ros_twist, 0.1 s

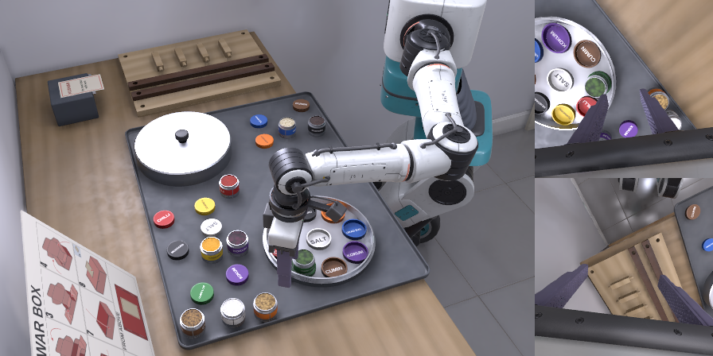R 514 -107 253, 0 0 -100, 0 100 0, 128. L 243 701 74, 0 -1 -100, -2 100 -1, 58. Base. Camera 100 1378 983, 19 -69 -69, -97 -25 -1

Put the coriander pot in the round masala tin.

right_twist: {linear: {x: 0.000, y: 0.000, z: 0.000}, angular: {x: 0.00, y: 0.00, z: 0.00}}
right_gripper: {position: 0.128}
left_twist: {linear: {x: 0.087, y: 0.200, z: -0.017}, angular: {x: 0.00, y: 0.00, z: 0.00}}
left_gripper: {position: 0.058}
cmd_vel: {linear: {x: 0.000, y: 0.000}, angular: {z: 0.00}}
